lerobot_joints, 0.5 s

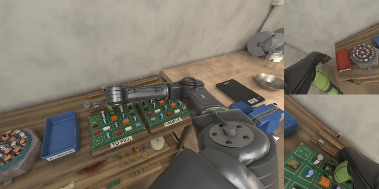R joints 58 49 -70 113 33 -85 80, 500 -215 30, 1 2 -100, 95 -32 0, 8, tips 15 31 124, 15 64 125, 7 45 63, -11 43 56, -22 42 51. L joints -10 119 26 104 105 -62 28, 460 372 329, 0 0 -100, -100 0 0, 96, tips 15 12 123, 21 -106 124, 4 -106 125, -13 -107 122, -28 -104 102. Torso joints 433. Base. Head -42 43. Camera 80 -53 545, 55 -48 -68, -66 -75 0
{"right_j1.pos": 57.8, "right_j2.pos": 48.7, "right_j3.pos": -70.2, "right_j4.pos": 112.8, "right_j5.pos": 33.0, "right_j6.pos": -84.7, "right_j7.pos": 79.5, "right_grip.pos": 9, "right_thumb_x.pos": 14.6, "right_thumb_y.pos": 31.3, "right_thumb_z.pos": 123.5, "right_index_x.pos": 15.1, "right_index_y.pos": 64.0, "right_index_z.pos": 124.7, "right_middle_x.pos": 6.6, "right_middle_y.pos": 45.0, "right_middle_z.pos": 62.9, "right_ring_x.pos": -10.5, "right_ring_y.pos": 42.8, "right_ring_z.pos": 55.8, "right_little_x.pos": -22.1, "right_little_y.pos": 41.6, "right_little_z.pos": 50.8, "left_j1.pos": -10.5, "left_j2.pos": 119.1, "left_j3.pos": 26.4, "left_j4.pos": 103.8, "left_j5.pos": 104.8, "left_j6.pos": -62.5, "left_j7.pos": 28.2, "left_grip.pos": 100, "left_thumb_x.pos": 15.0, "left_thumb_y.pos": 12.0, "left_thumb_z.pos": 123.1, "left_index_x.pos": 21.1, "left_index_y.pos": -105.7, "left_index_z.pos": 124.2, "left_middle_x.pos": 4.0, "left_middle_y.pos": -106.2, "left_middle_z.pos": 125.3, "left_ring_x.pos": -12.6, "left_ring_y.pos": -106.9, "left_ring_z.pos": 121.5, "left_little_x.pos": -28.1, "left_little_y.pos": -104.4, "left_little_z.pos": 102.2, "t1.pos": 433.0, "forward.pos": 0.0, "left.pos": 0.0, "turn_left.pos": 0.0, "pan.pos": -41.5, "tilt.pos": 43.3}

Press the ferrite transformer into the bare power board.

{"right_j1.pos": 58.2, "right_j2.pos": 48.8, "right_j3.pos": -69.8, "right_j4.pos": 113.3, "right_j5.pos": 33.7, "right_j6.pos": -85.6, "right_j7.pos": 79.2, "right_grip.pos": 0, "right_thumb_x.pos": 21.4, "right_thumb_y.pos": 74.8, "right_thumb_z.pos": 99.7, "right_index_x.pos": 25.2, "right_index_y.pos": 19.7, "right_index_z.pos": 98.9, "right_middle_x.pos": 5.7, "right_middle_y.pos": 45.1, "right_middle_z.pos": 63.4, "right_ring_x.pos": -10.7, "right_ring_y.pos": 43.0, "right_ring_z.pos": 55.4, "right_little_x.pos": -21.7, "right_little_y.pos": 41.7, "right_little_z.pos": 50.8, "left_j1.pos": -9.8, "left_j2.pos": 118.7, "left_j3.pos": 26.3, "left_j4.pos": 104.1, "left_j5.pos": 104.6, "left_j6.pos": -62.8, "left_j7.pos": 28.2, "left_grip.pos": 100, "left_thumb_x.pos": 15.0, "left_thumb_y.pos": 12.0, "left_thumb_z.pos": 123.1, "left_index_x.pos": 21.1, "left_index_y.pos": -105.6, "left_index_z.pos": 124.2, "left_middle_x.pos": 4.0, "left_middle_y.pos": -106.2, "left_middle_z.pos": 125.3, "left_ring_x.pos": -12.6, "left_ring_y.pos": -106.9, "left_ring_z.pos": 121.5, "left_little_x.pos": -28.2, "left_little_y.pos": -104.4, "left_little_z.pos": 102.2, "t1.pos": 433.3, "forward.pos": 0.2, "left.pos": 0.0, "turn_left.pos": 0.0, "pan.pos": -41.5, "tilt.pos": 43.3}
